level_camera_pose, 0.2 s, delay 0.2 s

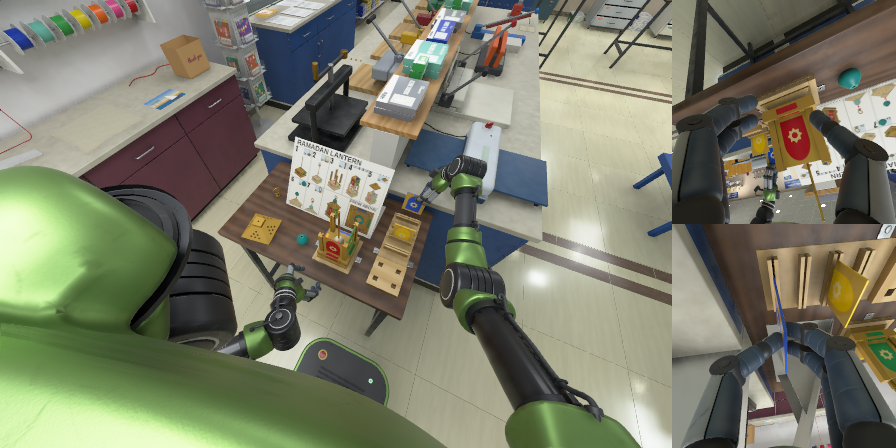R 325 679 566, -34 94 5, -39 -9 -91, 0, tips 0 -7 144, 12 7 146, -12 6 146. L -92 729 269, 33 77 55, -60 -28 75, 55, tips 0 37 145, 12 -36 147, -12 -36 146. Base. Camera 844, 0 83 55, 100 0 0
R581670392466594505461491409000t500500500i500500500m500500500 L477682317533577555440472575055t500500500i500500500m500500500 B500500500

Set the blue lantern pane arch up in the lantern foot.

R570643387465594505461490409000t500523486i500481490m500480489
